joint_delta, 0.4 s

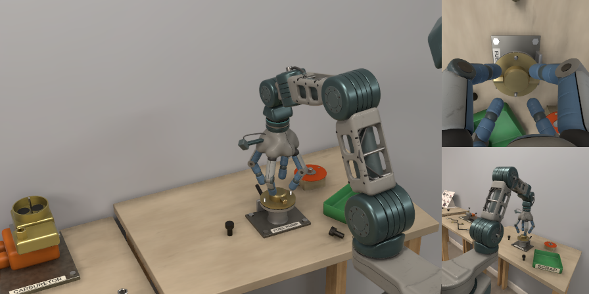R joints 13 3 17 98 -1 64 52, 605 -142 126, 0 1 -100, 38 -92 0, 62, tips 0 -41 158, 41 0 157, 0 41 158, -40 0 158. Torso joints 591. Base. Camera -461 1125 1142, 62 -62 -48, -72 -69 -4

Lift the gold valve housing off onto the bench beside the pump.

R501499503503503494495501i501500500m500500500r500500500 B500500500
